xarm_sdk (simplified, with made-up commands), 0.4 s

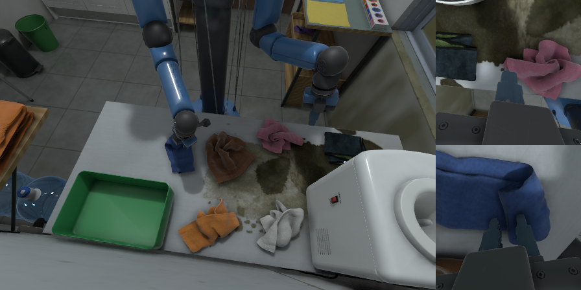R 447 -38 792, -18 -20 -96, -64 -72 27, 24. L 375 432 953, 18 17 -97, -15 -97 -20, 0. Base. Camera 823 145 1540, -45 -5 -89, -14 99 2
right.set_servo_cartesian([446.7, -38.4, 791.7, 164.3, -0.3, -41.9])
right.set_gripper_position(220)
left.set_servo_cartesian([375.1, 431.6, 953.0, -168.1, -8.5, -10.8])
left.set_gripper_position(0)
base.move(0.0, 0.0, 0.0)

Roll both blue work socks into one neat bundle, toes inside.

right.set_servo_cartesian([444.1, -41.5, 810.0, 171.5, -0.1, -41.9])
right.set_gripper_position(261)
base.move(0.0, 0.1, 0.0)
